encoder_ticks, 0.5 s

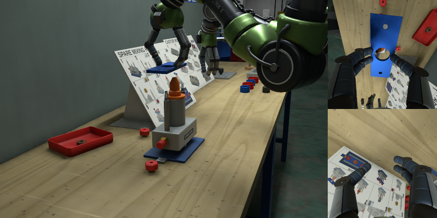R joints -9 18 96 -25 -82 -144, 615 -184 173, 0 0 -100, -86 52 0, 51, tips 0 -35 146, 12 33 147, -12 33 147. L joints -10 6 127 -18 -96 -159, 496 185 254, 0 0 -100, 95 33 0, 37, tips 0 26 143, 12 -28 146, -12 -28 146. Torso joints 719. Base. Camera -89 862 365, 64 -72 -26, -75 -66 -3
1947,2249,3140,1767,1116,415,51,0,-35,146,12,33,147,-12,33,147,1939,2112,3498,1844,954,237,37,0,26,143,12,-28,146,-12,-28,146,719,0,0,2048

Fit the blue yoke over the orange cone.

1947,2249,3141,1768,1116,415,51,0,-35,146,12,34,147,-12,33,147,1916,2087,3503,1838,964,248,22,0,-3,130,12,-3,138,-12,-3,137,719,0,0,2048
